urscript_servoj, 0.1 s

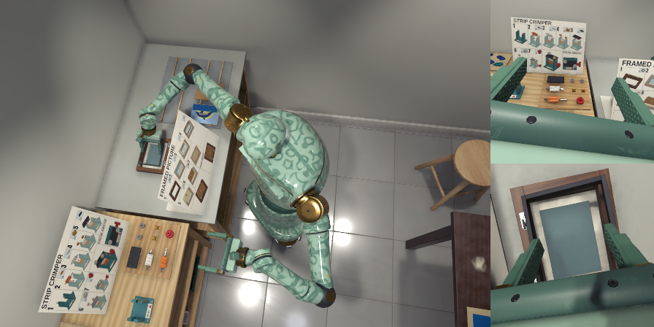R joints -47 90 41 96 -90 57 -65, 473 -498 71, 40 27 -88, 71 -70 11, 79. L joints 68 59 -31 134 -126 57 2, 494 137 396, 67 -72 -19, -74 -65 -14, 110. Torso joints 268. Base. Camera 384 374 1659, -14 -31 -94, -81 59 -7
servoj([-0.8268, 1.5683, 0.7164, 1.6736, -1.5653, 0.9927, -1.1322]) # right
rq_move(73) # right
servoj([1.1914, 1.0308, -0.5412, 2.3465, -2.1914, 0.9941, 0.0377]) # left
rq_move(0) # left
set_torso([0.268])
set_base([0.000, 0.000, 0.0000])

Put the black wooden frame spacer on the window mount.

servoj([-0.8418, 1.5897, 0.6971, 1.6538, -1.5140, 0.9604, -1.1568]) # right
rq_move(66) # right
set_base([0.000, 0.000, -0.0003])
